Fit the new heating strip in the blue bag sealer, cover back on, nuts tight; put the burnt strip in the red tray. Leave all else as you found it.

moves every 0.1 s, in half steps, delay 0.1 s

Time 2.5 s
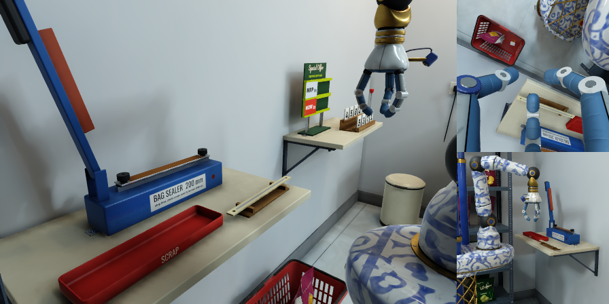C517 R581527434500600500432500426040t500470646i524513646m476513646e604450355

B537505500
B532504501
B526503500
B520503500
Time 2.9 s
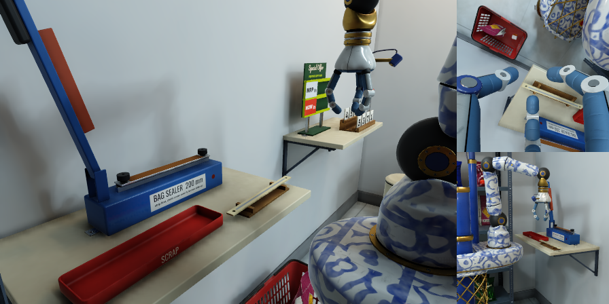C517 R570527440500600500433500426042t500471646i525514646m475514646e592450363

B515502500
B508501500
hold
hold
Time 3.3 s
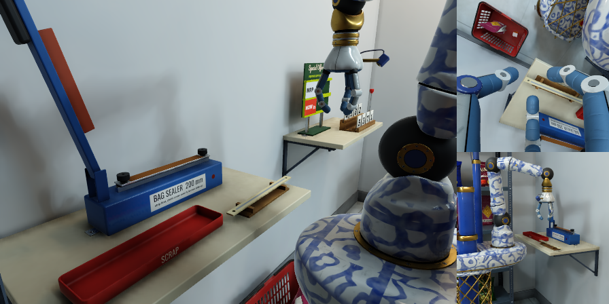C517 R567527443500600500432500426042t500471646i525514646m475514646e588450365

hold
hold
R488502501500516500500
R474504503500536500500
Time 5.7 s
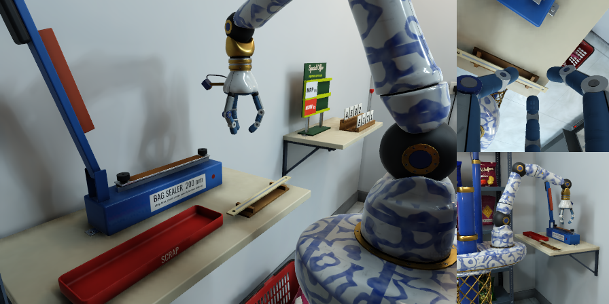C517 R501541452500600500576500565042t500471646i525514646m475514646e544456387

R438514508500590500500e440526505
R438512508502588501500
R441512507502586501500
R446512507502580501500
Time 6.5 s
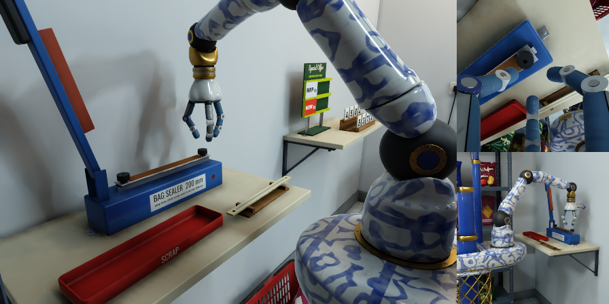C517 R481545454500600500595500470042t500471646i525514646m475514646e526466389

hold
hold
hold
R491512509500498500500t500502500i498499500m502499500
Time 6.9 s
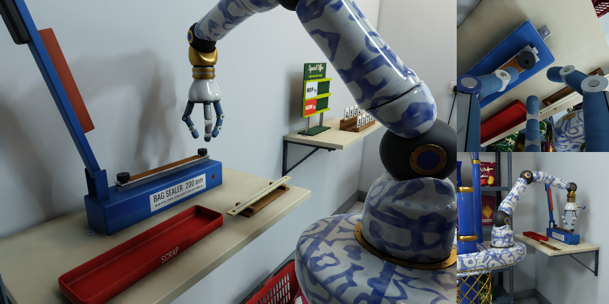C517 R480545454500600500595500469042t500471646i525514646m475514646e526466389

R483524516500496500500t500504499i495498499m505498499
R483536516500498500500t500502500i499500500m501500500
R491540509500502500500t500504499i495497498m505497498
R497538505500504500500t500499501i501500501m499500501
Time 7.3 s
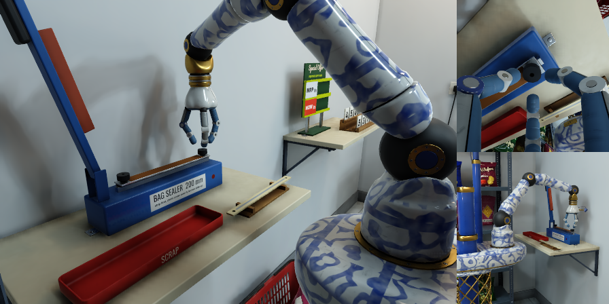C517 R478552457500600500595500470035t500474646i522513646m478513646e522470392

R499532502
R500518500
Ri501501500m499501500
hold
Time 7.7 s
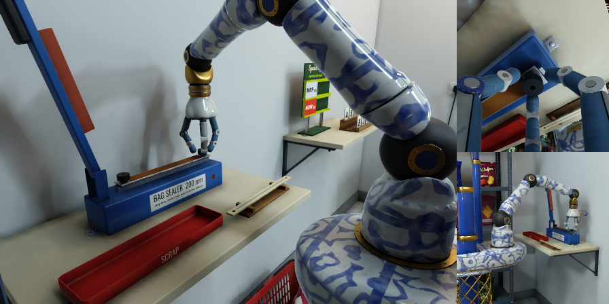C517 R477557457500600500595500469037t500473647i523513646m477513646e520471393

hold
Rt500506500i495497500m505497500
R500500500500498500500i491495500m509495500
Rt500506500i496498500m504498500
R500498500500498500500t500506500i496497500m502499500
R500498500500496500500t500503499i497498498m504498498
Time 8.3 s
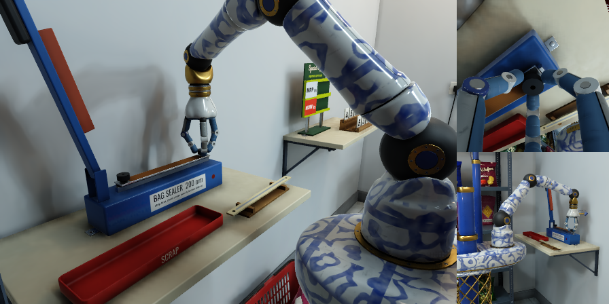C517 R477557457500600500595500470026t500479647i518510647m481511647e521471393

Rt500508496i489494494m512493494
R500500500500498500500t500512493i483490490m519489490
R500500500500488500500i484491491
R500498500502450501500
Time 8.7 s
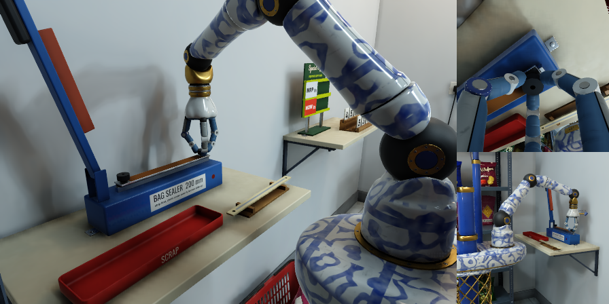C517 R477557457500600500596500473022t500482646i516509646m483510646e521471393

R500498500502412501500i484491491
R502498501500394500500t500513494i483490490m519490489
R502498501499390502500t500515493i481488489m522489488
R502498501499390502500t500517492i479487487m524488486
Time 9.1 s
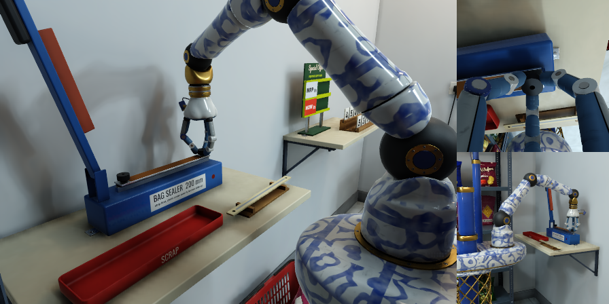C517 R477557457500600500593500537021t500482646i515509645m482509646e524469396

R502498501500390500500t500517491
R502498501500390500500i479488487m523488486
R502498501500390500500
R502498501500390500500
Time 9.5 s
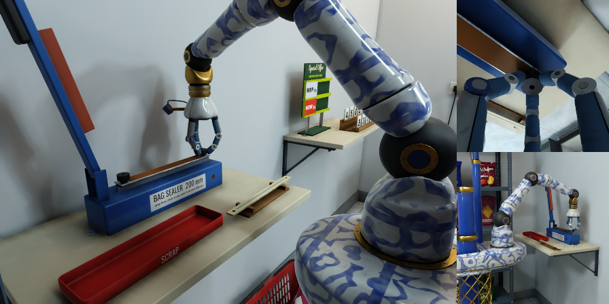C517 R477557457500600500526500597021t500482646i516508645m483509646e528468399

R501498503499390502500
R503498504499390502500
R503498504500390500500
R503498504500390500500
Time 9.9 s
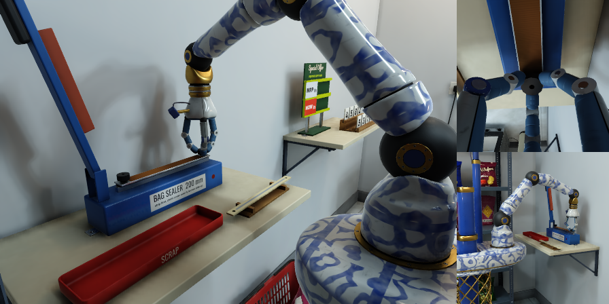C517 R477557457500600500455500589021t500481646i516508646m484509646e531468403

R503498504500390500500
R503498504500390500500
R503498504500388500500m520487487
R503498504499390502500
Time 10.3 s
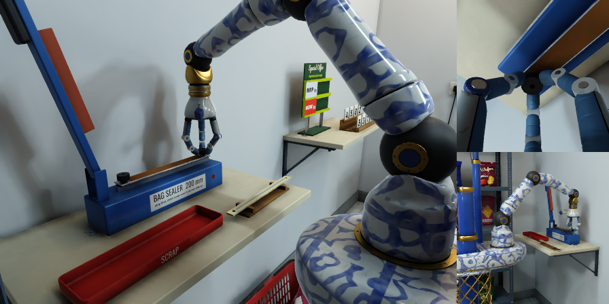C517 R477557457500600500404500527021t500481646i516508646m485510646e535468406

R503498504499390502500
R502498505500390500500
R502498505500390500500
R502498505502390501500
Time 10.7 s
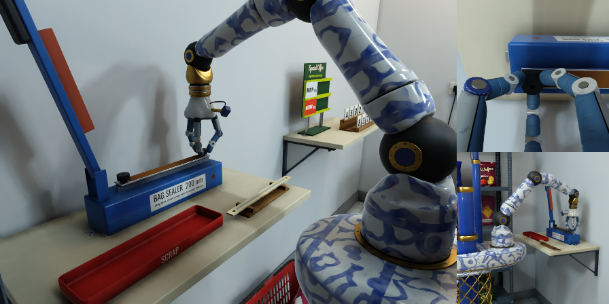C517 R477557457500600499415500447021t500482646i516509646m484510646e538468410

R502498505502390501500
R500498504500388500500
R500498504500390500500
R500498504499390502500
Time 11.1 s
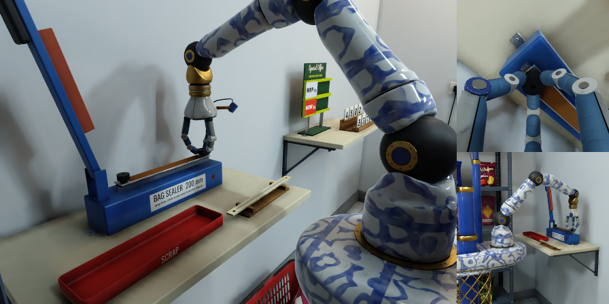C517 R477557457501600500482500402021t500483645i516509646m484510646e541469414

R500498504499396502500i478486486m521485486
R500498504502436501500
R501498503502476501500
hold
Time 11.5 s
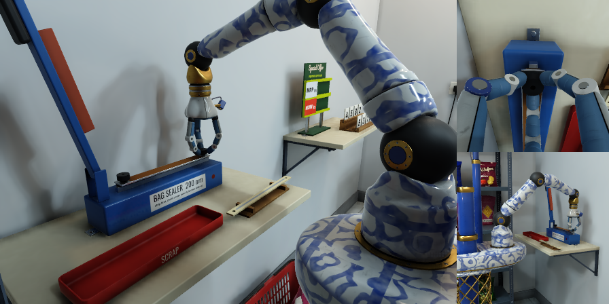C517 R477557457500600500540500409021t500483645i515509646m482509646e543470416

hold
R499498502500504500500t500512494i484489490m518489490
Rt500504498i494496497m507496497
R499498502500504500500t500499500i501500500m499500500
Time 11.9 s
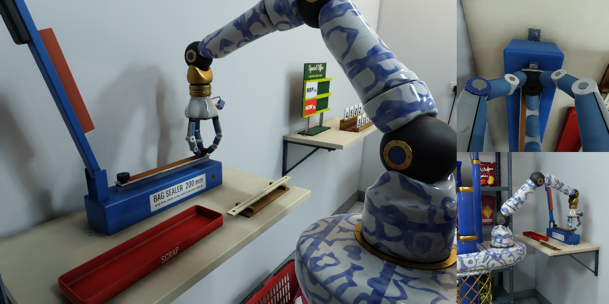C517 R477557457500600500541500409021t500483645i515509646m482509646e543470416

R499498502500512500500t500499500i501500500m499500500
R499500502500550500500t500498500i501500500m499500500
R499500502500590500500t500498500i502501500m499500500
R500500500500608500500t500495500i505503499m496501499
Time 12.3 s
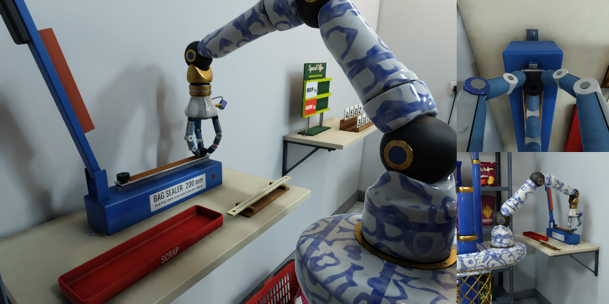C517 R477557457500600500516500401026t500480646i518510646m480512647e542469415

R500500500501612498500t500495501i506504500
R500500500501612498500t500495501i504503500m498502500
R498500499500612500500i502501501
R501500498500612500500
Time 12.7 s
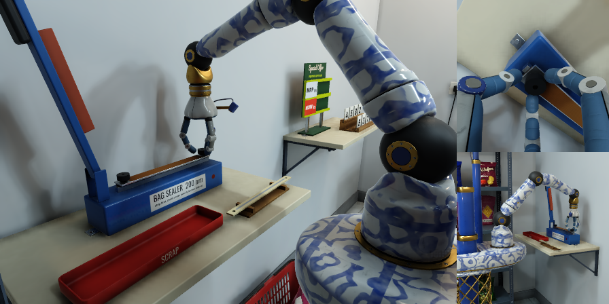C517 R477557458500600500438500422036t500475646i523514646m477513646e538468411

R500500500500612500500t500499500
R500500500500610500500
R500500500500610500500
R500498500498610499500
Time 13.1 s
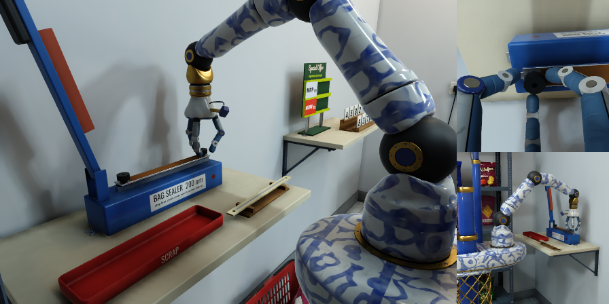C517 R477557458500600500400500493037t500474646i523514647m477513647e535468407

R500498500498612499500
R500500500501610498500
R500500500501610498500
R500500500500610500500
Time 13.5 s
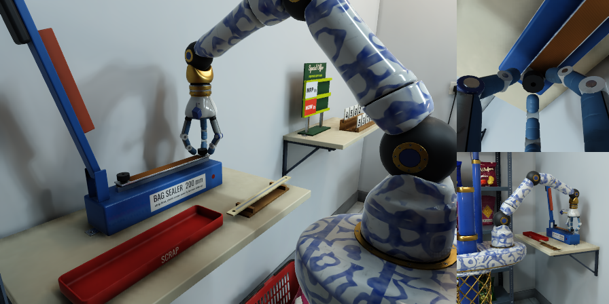C517 R477556458500600500428500569037t500474646i523514647m477513647e532468403

R500500500500612500500
R501500498500610500500
R500500500500610500500
R500500500501610498500
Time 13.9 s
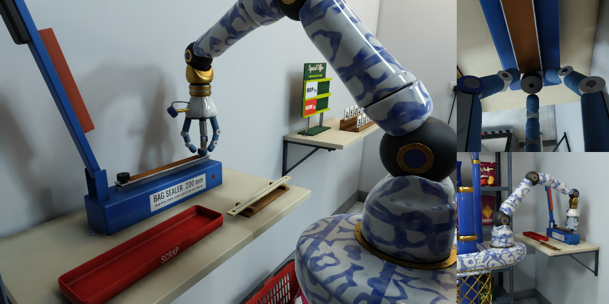C517 R477557458500600500514500599037t500474646i523513647m477513647e529468400

R500500500501610498500
R498500499500610500500
R500498500500610500500
R500498500500610500500
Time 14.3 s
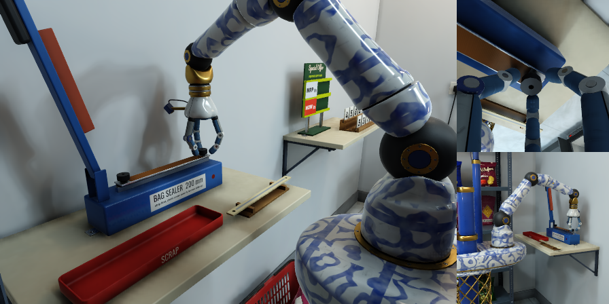C517 R477557458500600500576500565037t500474646i523513647m477513647e525469397

R501500498501612498500
R501500498501612498500
R500500500500602500500
R500500500500562500500
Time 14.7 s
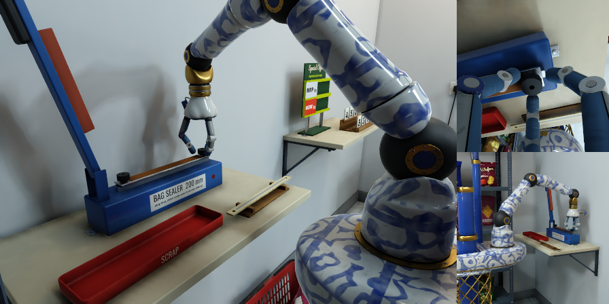C517 R477556457500600500599500488037t500474646i523513647m477513647e521470393

R500500500500524500500
hold
hold
R500500500500498500500t500502500i497498500m502499500
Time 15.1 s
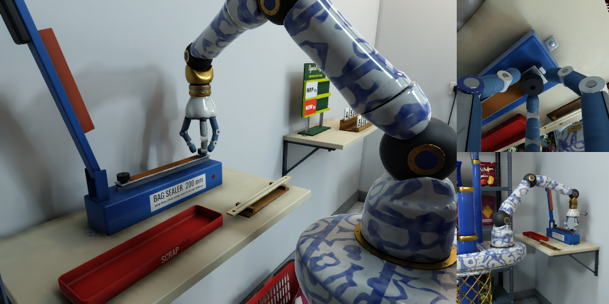C517 R477556457500600500595500468037t500474646i523513647m477513647e521471393

R500498500500496500500t500508500i495497500m507496500
Rt500507500m504498500
R500498500500498500500i495497500m505498500
R500500500500498500500t500504500i495497500m501500500
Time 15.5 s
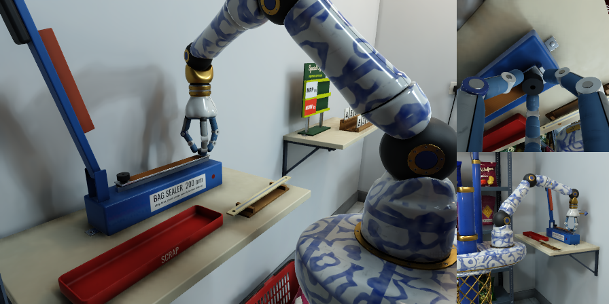C517 R477556457500600500596500470026t500480647i518511647m481511647e521471393

R502500501500496500500t500502499i496498498m504497498
R502500501500496500500t500505498i493496496m509495496
R500500500500490500500t500509496i489494494m513493494
R500500500500452500500t500509496i490494495
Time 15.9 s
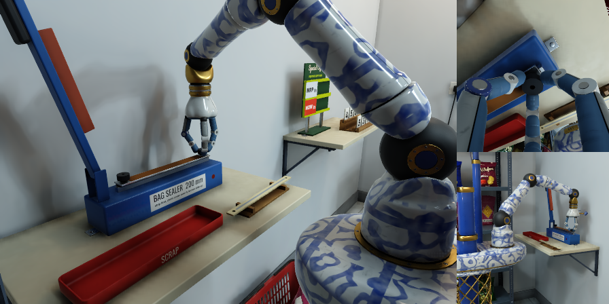C517 R477556457500600500596500473023t500481646i516509646m482510646e521470393

R500498500500412500500t500508496i491495495
R502498501500392500500t500508496i491494495m512494494
R502498501500390500500t500510495i489493494m514493493
R502498501499390502500t500511495i488493493m516493492
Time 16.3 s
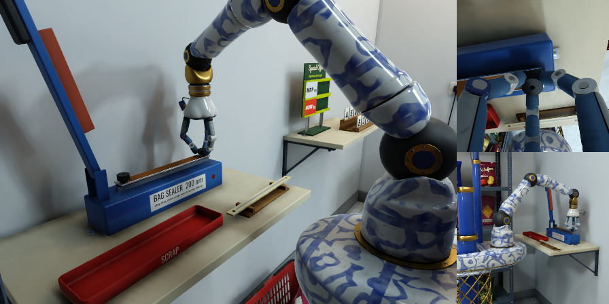C517 R477556457500600500593500537022t500482646i516509646m482509646e525469396

R502498501499390502500t500512495i487493493
R502498501500390500500t500512494
R502498501502390501500
R504498502499390502500
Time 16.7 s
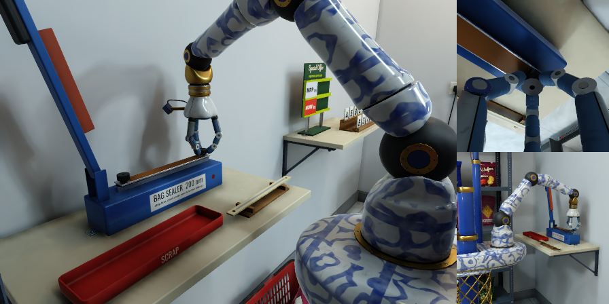C517 R477557457500600500535500594021t500482646i516508645m483509646e528468399

R503498504499390502500
R503498504500388500500
R503498504500388500500
R503498504500390500500
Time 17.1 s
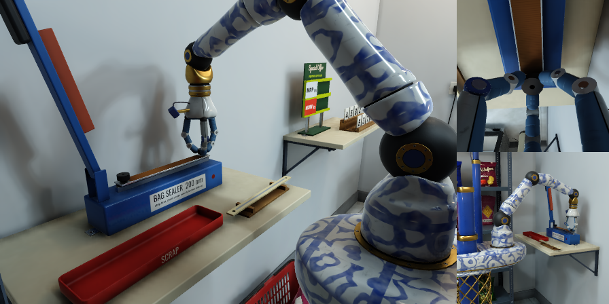C517 R477556457500600500455500589021t500481646i516508646m484509646e532468403

R503498504499390502500
R502498505499390502500
R502498505500390500500i485495493m514491493
R502498505502390501500
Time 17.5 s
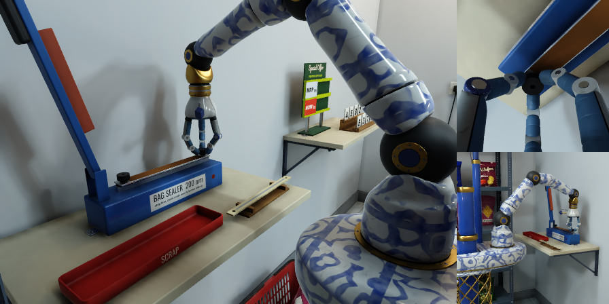C517 R477556457500600499404500527021t500482646i517508646m484510646e535468406

R502498505502390501500
R500498504500390500500
R500498504500390500500
R500498504499390502500
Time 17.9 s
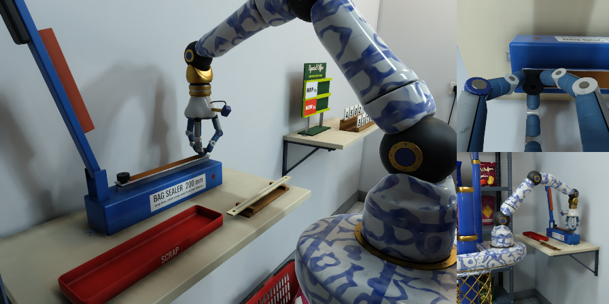C517 R477556457500600500415500447021t500482645i517509646m484510646e538468410

R500498504499388502500
R500498504500388500500
R499498502502390501500
R499500502502390501500t500510495i486492492m515490491
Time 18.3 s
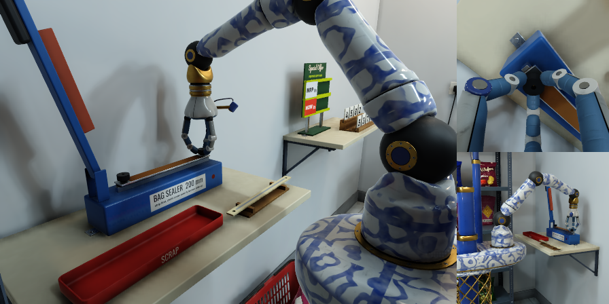C517 R477556457500600500483500402021t500483645i516510646m483510646e541469414

R501500503500398500500
R501498503500436500500
hold
hold
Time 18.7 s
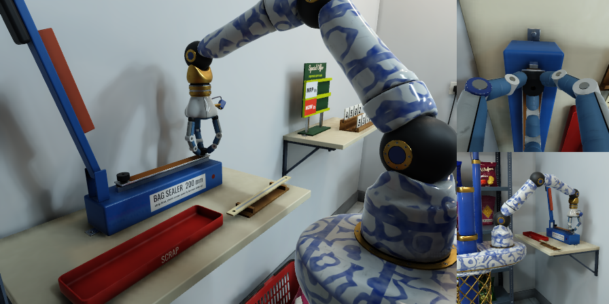C517 R477556457500600500541500409021t500483645i515510645m482510646e543470416

R499498502500500500500
hold
hold
Rt500508497i491493495m513493494
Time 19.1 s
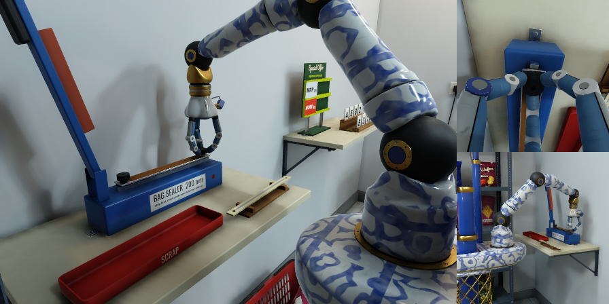C517 R477556457500600500542500409021t500483645i515510645m482510646e543470416

R500498500500504500500t500503499i497498499m505498498
R500498500500506500500t500499500i501500500m499500500
R500500500500514500500t500499500i501501500m499500500
R500500500500550500500t500498500i501501500m499500500
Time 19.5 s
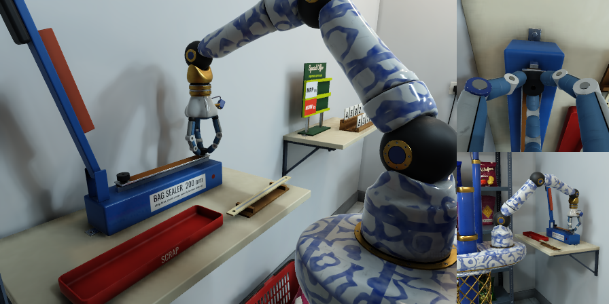C517 R477556457500600500537500407025t500481646i517511646m481511647e543470416

R500500500500588500500t500498500i502501500m498501500
R500500500500606500500t500495500i504503500m496502500
R500500500501612498500t500494500i505503500m496502499
R500500500501612498500m498501500
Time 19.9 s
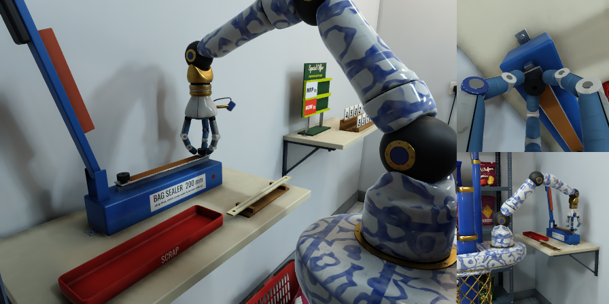C517 R477556458500600500464500407033t500477646i520513646m478513647e540469412

R500498500500610500500t500497501i502501501
R500498500500610500500i501500500
R500500500500610500500t500499501
R498500499500610500500
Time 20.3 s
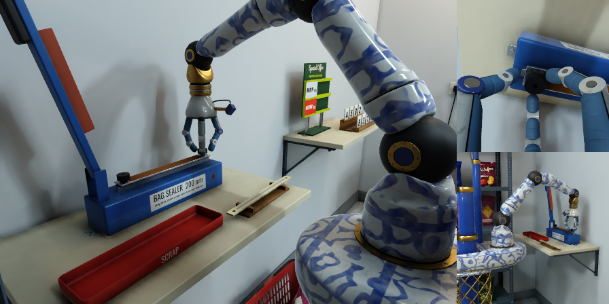C517 R477556458500600500407500463037t500474647i523514646m477513647e537468409

R500500500498610499500
R500500500498610499500
R500500500500610500500
R500500500501612498500
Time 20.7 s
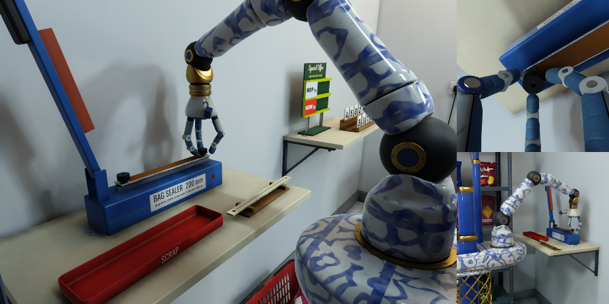C517 R477556457500600500410500544037t500474647i523514646m477513647e534468405

R500500500501612498500
R500500500500612500500
R501498498500610500500
R500498500500610500500
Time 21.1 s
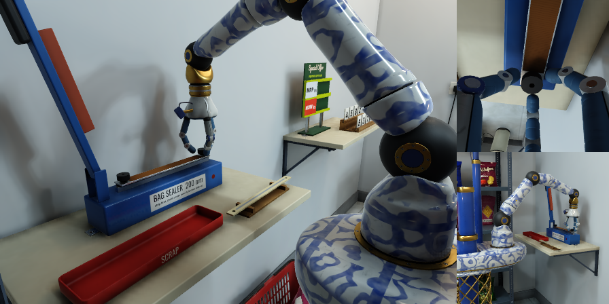C517 R477556457500600500472500596037t500474647i523514646m477513647e531468402

R500500500500610500500
R500500500500612500500
R500500500501610498500
R500500500501610498500
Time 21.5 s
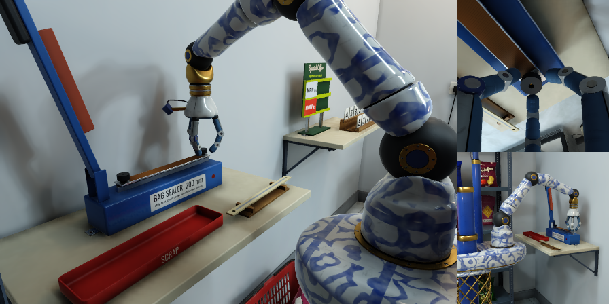C517 R477556458500600500552500585037t500474647i523514646m477513647e527468398

R500500500500612500500
R501500498500610500500
R501500498500610500500
R500500500501610498500
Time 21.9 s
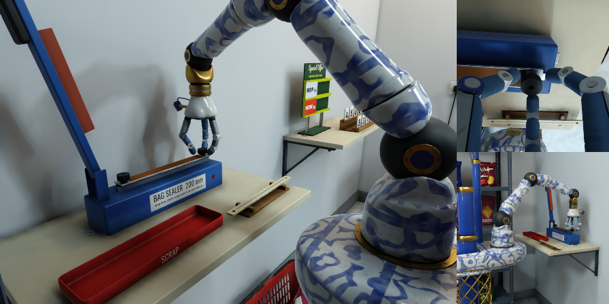C517 R477556457500600500598500518037t500474647i523514646m477513647e524469395

R500500500501604498500
R500500500500564500500
R500498500500522500500
hold
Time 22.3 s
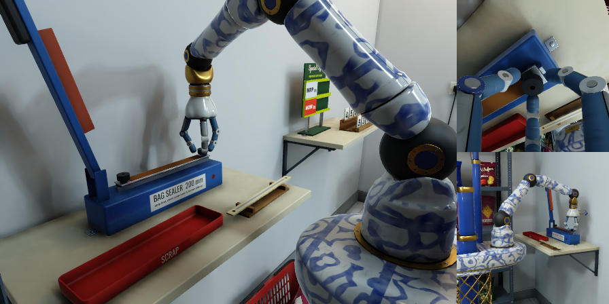C517 R477556458500600500595500469037t500474647i523514646m477513647e521471393

R500500500
Rt500504500i499499501m503499500
Rt500506500i494496501m505497500
R500498500500498500500t500506500i492495500
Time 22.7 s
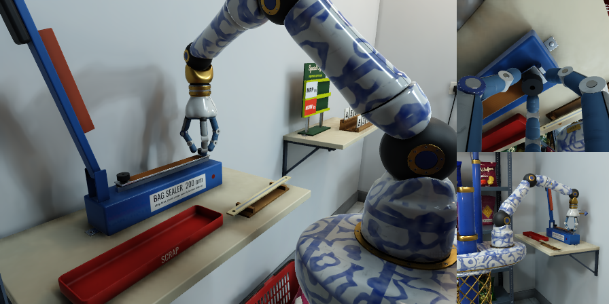C517 R477556457500600500595500469033t500477647i522513647m479512647e521471393

Rt500506500i495497500m505497500
R500498500500496500500t500505500i496497500m505497500
Rt500503499i497498499m503498499
R500500500500498500500t500507496i490494495m509495495
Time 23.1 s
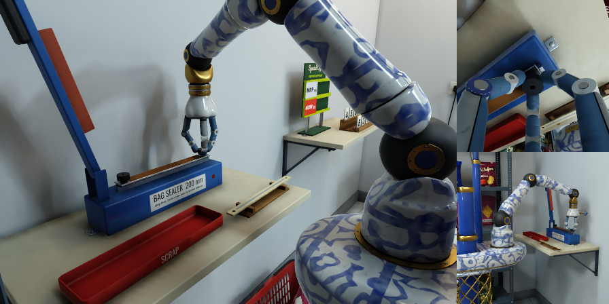C517 R477556457500600500596500471024t500481648i516510647m482511648e521470393

R500500500500496500500t500512494i485491491m515491491
R500500500500488500500t500513493i484491490m517491490
R500498500500452500500t500512494
R500498500500412500500
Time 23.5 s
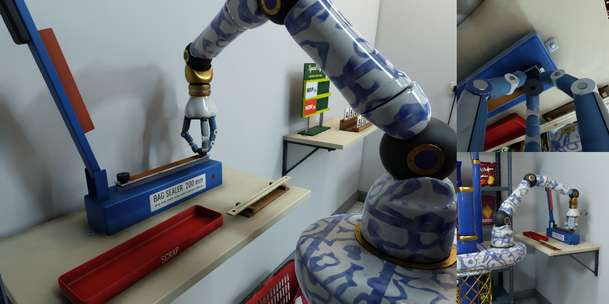C517 R477556457500600500599500487021t500482646i515509646m483510646e522470394

R502498501499392502500i485492492
R502498501499390502500
R502498501500390500500
R502498501500390500500
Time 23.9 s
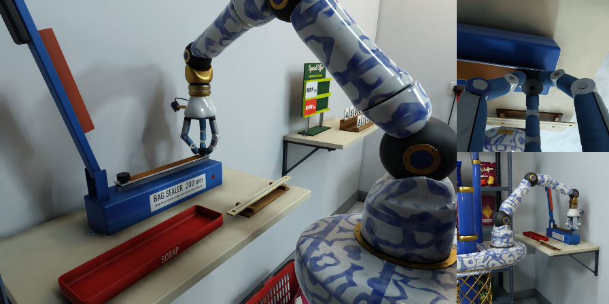C517 R477556457500600500577500564021t500482646i515508646m483510646e526469397

R502498501499390502500
R504498502499390502500
R504498502500390500500
R504498502500388500500
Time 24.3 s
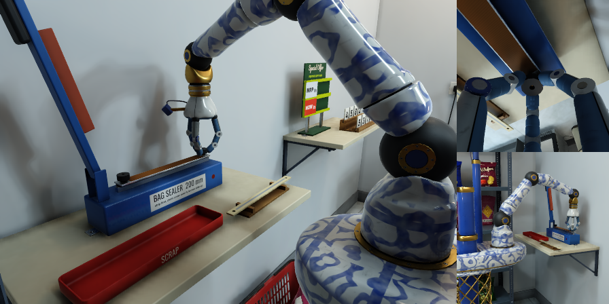C517 R477556457500600500505500600021t500481646i515508646m483509646e529468400

R503498504500388500500
R503498504500390500500
R503498504499392502500i484494492m515492492
R503498504499390502500
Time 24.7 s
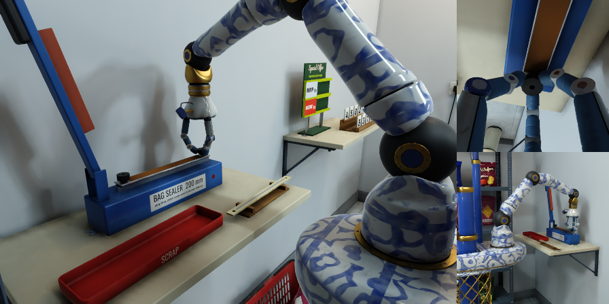C517 R477556457500600500430500571021t500481646i516508646m483510646e533468404

R502498505502390501500
R502498505502390501500
R502498505500388500500
R502498505500388500500
